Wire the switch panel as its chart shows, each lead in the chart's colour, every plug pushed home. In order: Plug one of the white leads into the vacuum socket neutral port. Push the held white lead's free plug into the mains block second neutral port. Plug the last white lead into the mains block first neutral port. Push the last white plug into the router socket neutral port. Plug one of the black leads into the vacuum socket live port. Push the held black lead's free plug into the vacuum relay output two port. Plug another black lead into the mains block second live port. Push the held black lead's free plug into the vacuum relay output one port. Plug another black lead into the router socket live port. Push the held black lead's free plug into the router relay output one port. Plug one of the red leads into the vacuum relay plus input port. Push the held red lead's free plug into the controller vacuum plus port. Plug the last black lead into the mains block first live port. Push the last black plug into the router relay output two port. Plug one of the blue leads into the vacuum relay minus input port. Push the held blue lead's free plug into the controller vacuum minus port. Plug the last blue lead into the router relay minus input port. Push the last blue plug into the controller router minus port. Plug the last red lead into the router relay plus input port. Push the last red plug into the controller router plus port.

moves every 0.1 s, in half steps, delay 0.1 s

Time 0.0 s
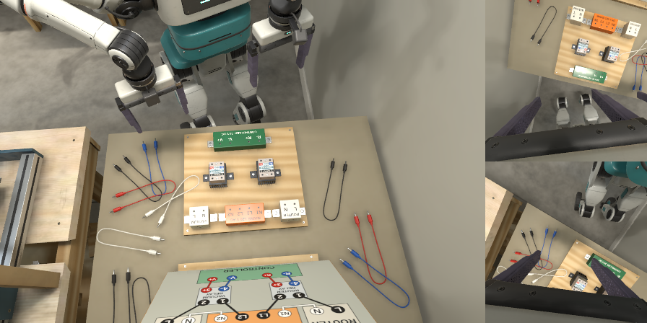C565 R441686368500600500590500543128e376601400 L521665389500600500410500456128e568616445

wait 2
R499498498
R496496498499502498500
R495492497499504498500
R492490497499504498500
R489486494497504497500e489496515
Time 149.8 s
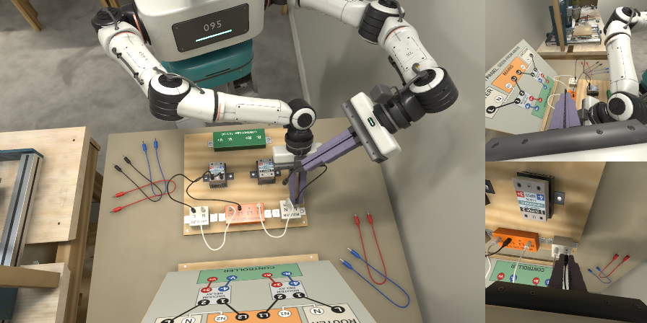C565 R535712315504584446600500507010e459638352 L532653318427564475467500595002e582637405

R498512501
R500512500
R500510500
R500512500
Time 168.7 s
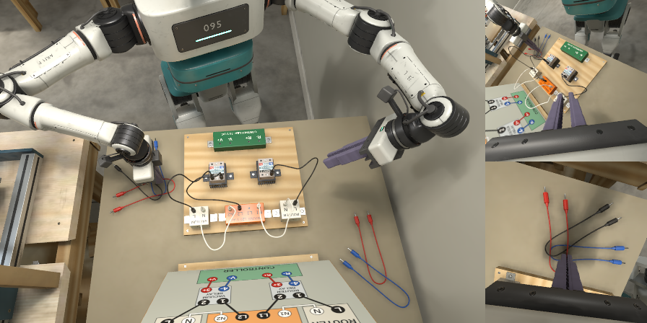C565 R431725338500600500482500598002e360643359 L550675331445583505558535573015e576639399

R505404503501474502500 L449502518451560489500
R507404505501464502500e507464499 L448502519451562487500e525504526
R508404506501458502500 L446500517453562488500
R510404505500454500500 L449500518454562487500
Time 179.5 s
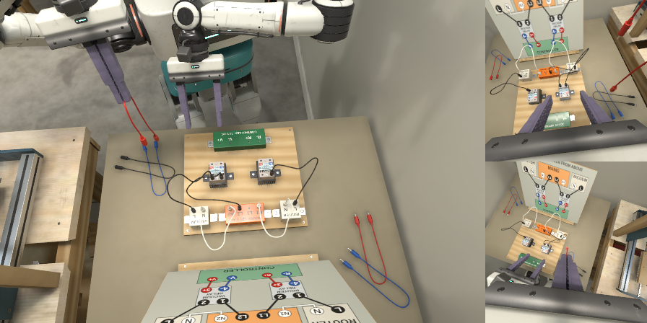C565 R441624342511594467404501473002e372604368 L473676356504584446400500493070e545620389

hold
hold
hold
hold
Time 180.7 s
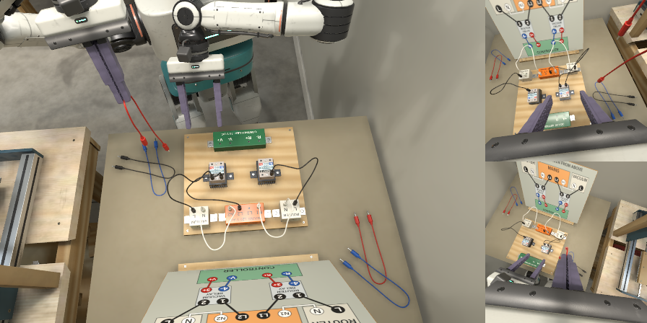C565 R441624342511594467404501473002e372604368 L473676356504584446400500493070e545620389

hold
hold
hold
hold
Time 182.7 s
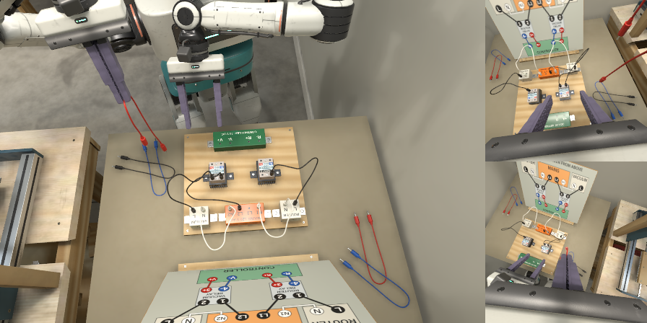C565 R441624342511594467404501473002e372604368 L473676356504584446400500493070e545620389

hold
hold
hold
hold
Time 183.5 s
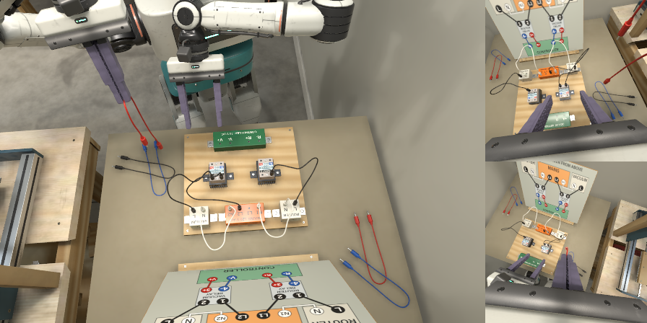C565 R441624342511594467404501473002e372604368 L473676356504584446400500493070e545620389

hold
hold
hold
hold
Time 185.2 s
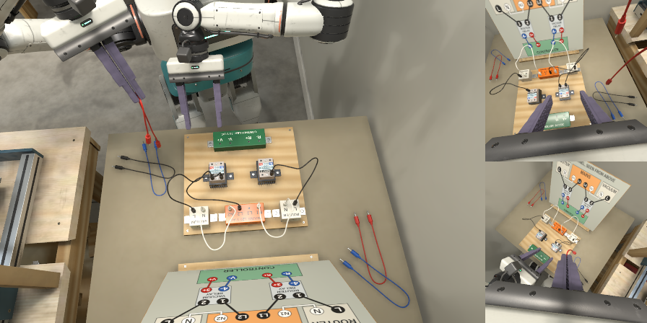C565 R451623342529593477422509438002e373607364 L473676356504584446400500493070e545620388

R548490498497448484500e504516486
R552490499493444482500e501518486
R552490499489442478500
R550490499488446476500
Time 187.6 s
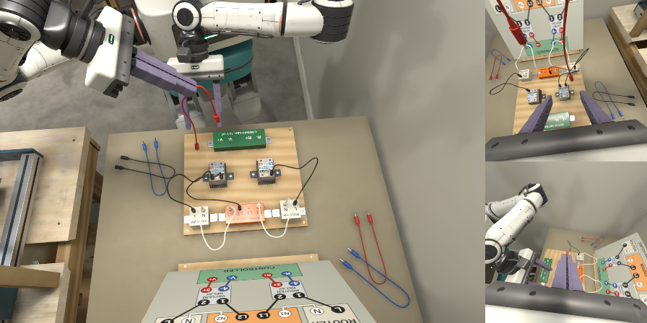C565 R476617341570571505507500400002e376620354 L473676356504584446400500493070e545620388

hold
hold
hold
hold
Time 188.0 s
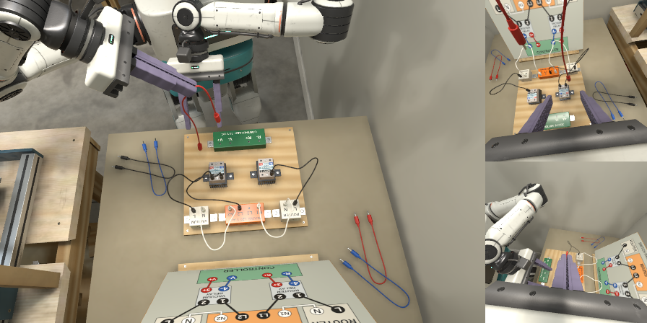C565 R476617341570571505507500400002e376620354 L473676356504584446400500493070e545620388

hold
hold
hold
hold
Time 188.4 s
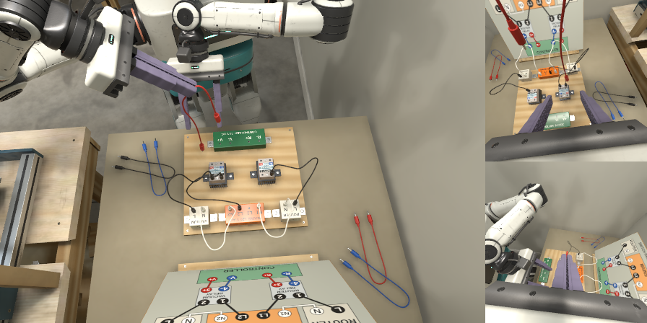C565 R476617341570571505507500400002e376620354 L473676356504584446400500493070e545620388

hold
hold
hold
hold
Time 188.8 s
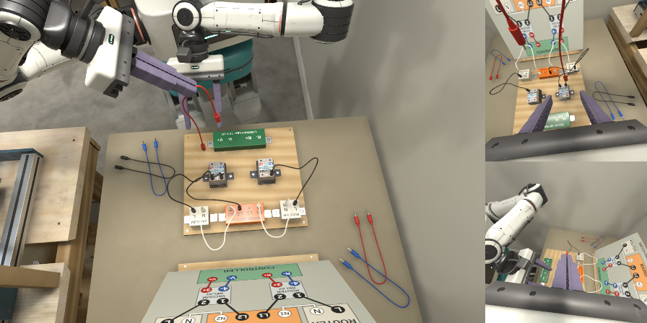C565 R476617341570571505507500400002e376620354 L473676356504584446400500493070e545620388

hold
hold
hold
hold
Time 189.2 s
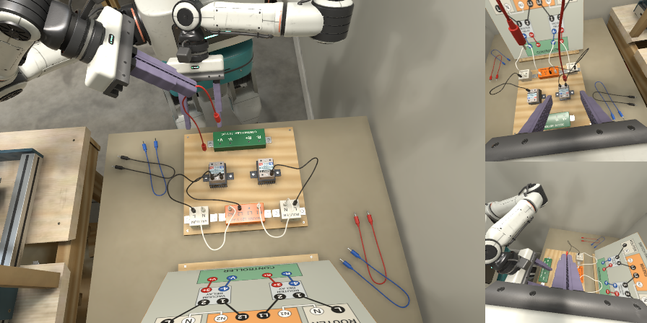C565 R476617341570571505507500400002e376620354 L473676356504584446400500493070e545620388

hold
L499504480499500498470
L499510459499500498464
L501510449
L502508451
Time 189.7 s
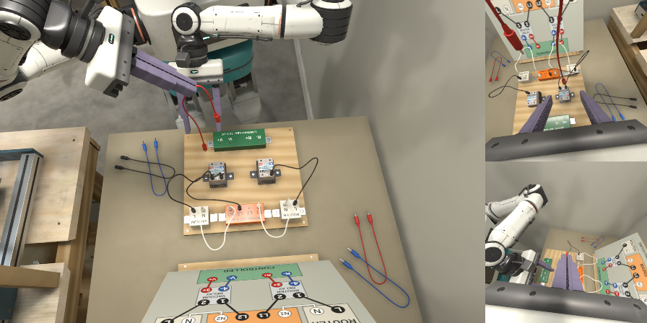C565 R476617341570571505507500400002e376620354 L473677350504584445400500493070e545621388

L502506456497500500500
L501504462
L502502477
hold
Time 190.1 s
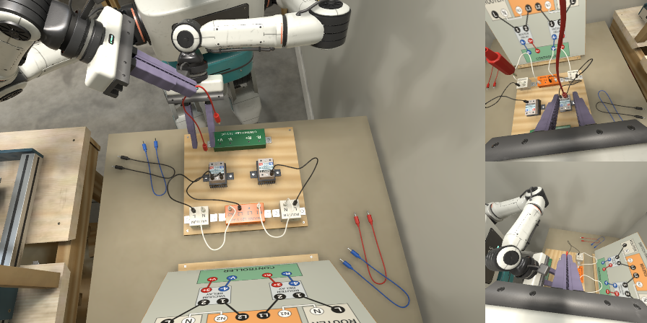C565 R476617341570571505507500400002e376620354 L473678341504583445400501493034e545623387

hold
L500500500500500500466
hold
hold
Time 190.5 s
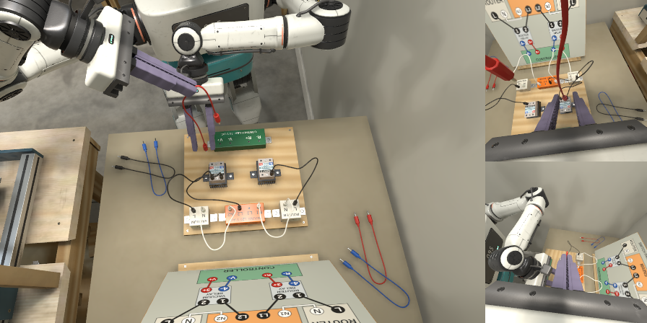C565 R476617341570571505507500400002e376620354 L473678341504583445400500493034e545623387

hold
hold
hold
hold
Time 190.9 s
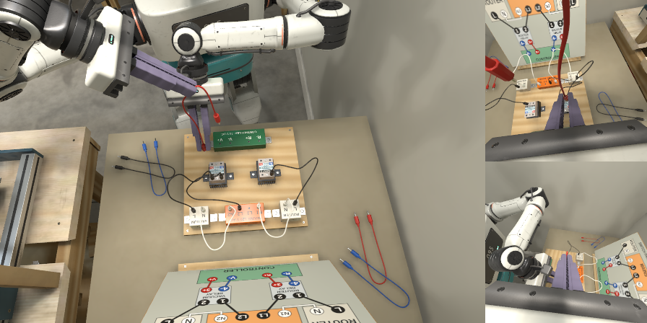C565 R476617341570571505507500400002e376620354 L473678341504583445400500493011e545623387

hold
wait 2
R501534507 L501516510
R505570515e467532508 L503536519503500500500
R505596515e458542513 L504558520
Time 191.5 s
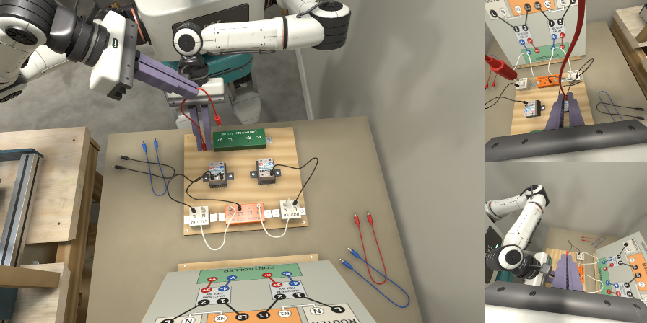C565 R477622343570571505507500400002e374622354 L473681342504583445400500493011e545623387

R503606513500498500500 L504572517504498499500
R501604507 L502580509
R498590501 L500580503
R498570501 L500566503
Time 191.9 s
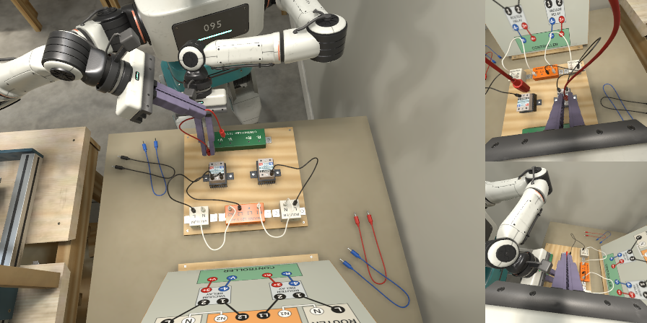C565 R477646345571571505508500400002e365634357 L474699345505584447400501492011e545632384

R501552502500500500500 L498550501
R500536500 L500536500
R500526500 L500528500
R500516500
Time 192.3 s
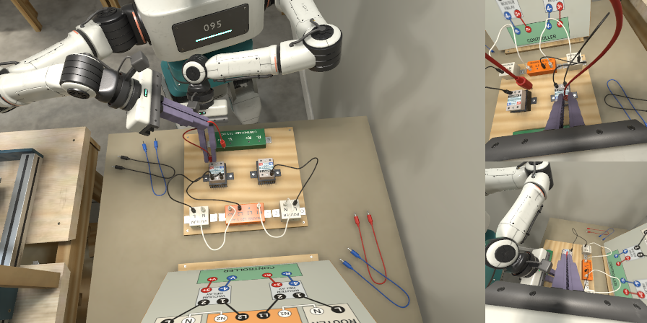C565 R477655345571570505508500400002e362637358 L474708345505584447400501492011e544636383

L500504500
hold
hold
hold
L502502499
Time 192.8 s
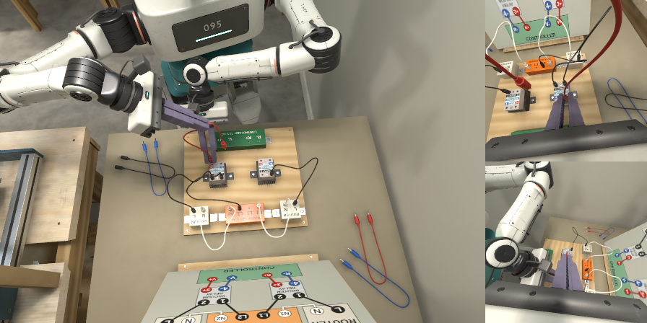C565 R477656345571571505508500400002e362638358 L474708345505584447400501492011e544637383

L502506499501502502500
L502510499504502502500
L500512500
L498512501
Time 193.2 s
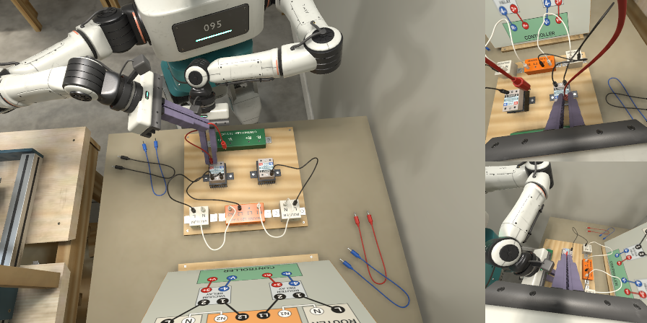C565 R477656345571571505508500400002e362638358 L474710345504585448400501493011e545637383

L500512500
L500514500
L500516500
L500518500
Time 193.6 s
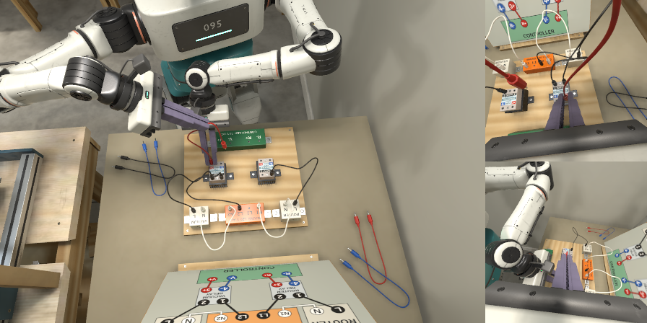C565 R477656345571571505508500400002e362638358 L474712345504585448400500493011e545638383

L502518499
L502522499
L502526499
L502520499
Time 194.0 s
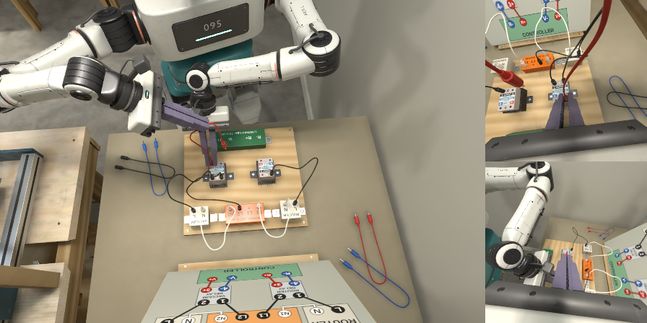C565 R477656345571571505508500400002e362638358 L474713345504585447400500493011e544639383

hold
hold
L502510499500500500510
L502502499500500500508
L502500499
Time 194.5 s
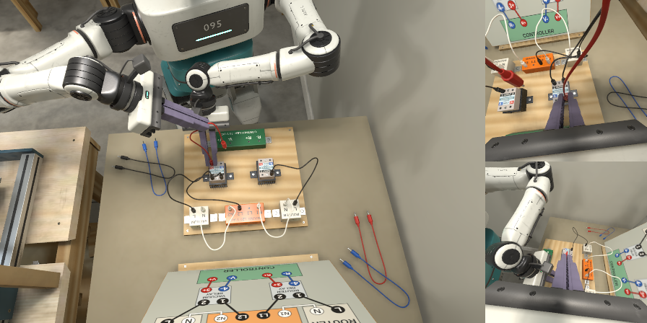C565 R477656345571571505507500400002e362638358 L474714345504585447400501493021e544639383

R500498500
hold
L500496503
L499482511
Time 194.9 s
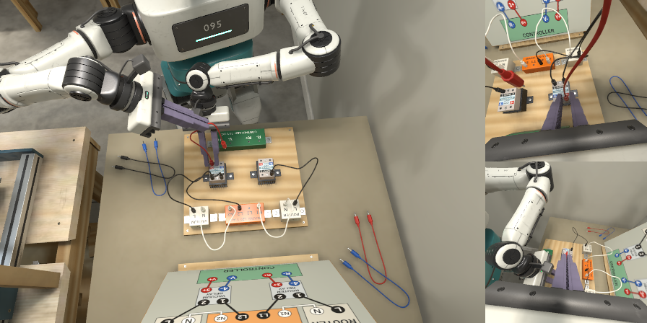C565 R477656345571571505508500400002e362638358 L474713345504585447400500493019e545639383

L500464524498500501500
L503452531
R501498502 L507444539506502500500
R503498503 L517428547511500501500
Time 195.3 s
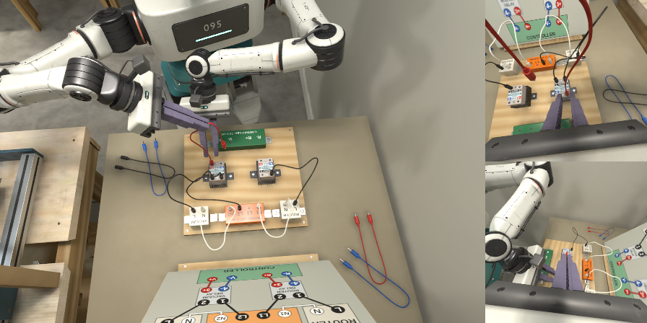C565 R477656345571571505508500400002e362638358 L475703352503585448400500494019e547633384

R503496503 L525414553514500501540
R501496504 L532410546507500499540
L537416534499500498540
R501498502 L536434517490498498535
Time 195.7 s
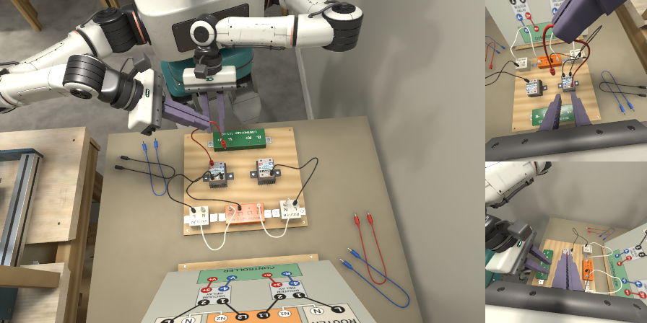C565 R477655346571571505508500400002e363637358 L481684362502587451400499494046e554624390

R501498502 L530454504486498499500
L517478498
L506494498
hold
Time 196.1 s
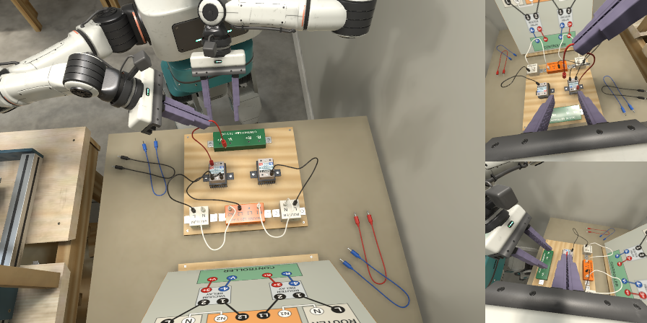C565 R478655346571571505508500400002e363637358 L485678362503584446400499493060e558620393

L499500498499500498500
hold
L500500500
hold
hold
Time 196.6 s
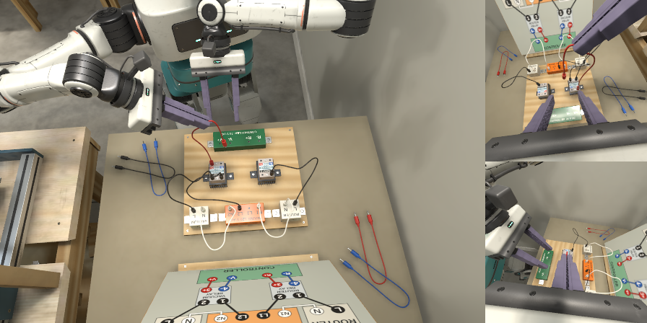C565 R478655346571571505508500400002e363637358 L485678362504584445400500493060e558620393

L500506476499500493474
L501510449497500487468
L501512441495500485500
L503508442495500488500
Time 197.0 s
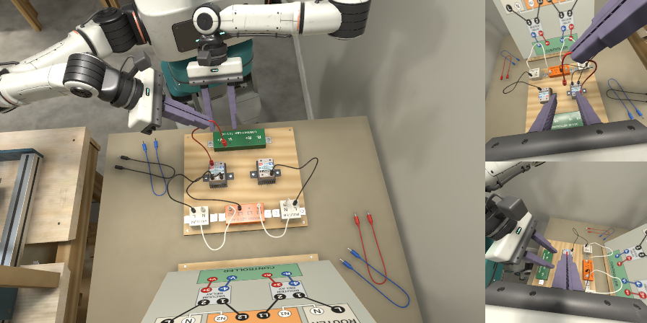C565 R478655346571571505507500400002e363637358 L485680355509583444400506493036e555620392

R501500502 L502506448
L503504458499500498500
L503502476
L499500493
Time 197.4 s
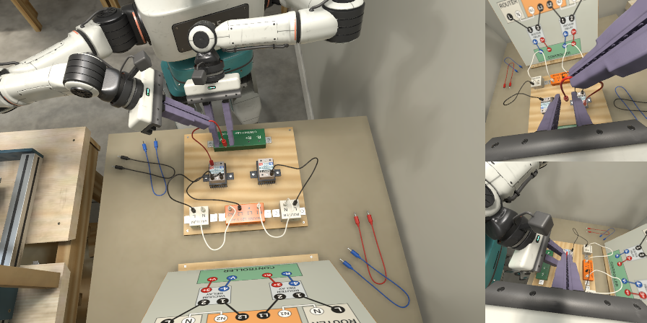C565 R478655346571571505507500400002e363637358 L486681344513581443401510493028e552621390

hold
L500500500500500500472
hold
hold
hold
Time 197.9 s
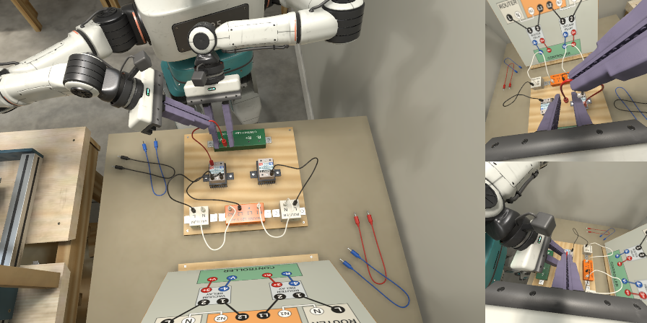C565 R478655346571571505508500400002e363637358 L486681344513581443401510493013e552622390

hold
hold
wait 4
R495510507494496500500 L493506514501506502500
R488524516489490499500 L490512528503512503500
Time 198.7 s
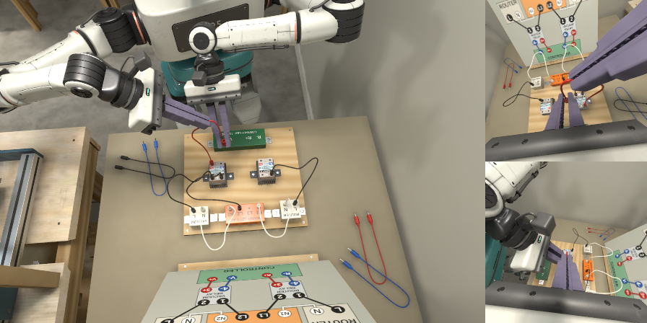C565 R478655346571571505508499400002e363637358 L486681344512581443401510493011e552622390

R481534527485484497500 L484518543502518506500
R479542534483480499500 L479524552505522509500
R476552539480478501500 L479530558505526509500
R476562539479478500500 L479538558505526509500
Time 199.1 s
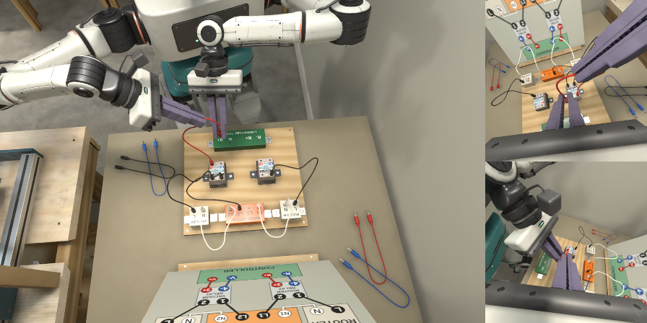C565 R473665353571571505522485404002e356642364 L481686356498583444401504511011e558625391

R480572528477478498500 L482548550504522507500
R482582513477476498500 L486556536502516506500
R486586499479476500500 L491564521503510503500
R491588489479478500500 L497566508
